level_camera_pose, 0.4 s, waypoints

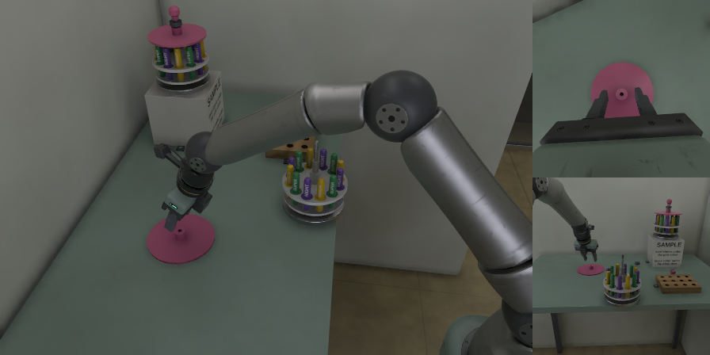R -203 700 744, -38 90 20, 46 0 89, 48. Base. Camera 767, -1 62 78, 100 2 0
R449675436462590520546500589048 B500500500

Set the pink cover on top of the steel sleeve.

R449686436
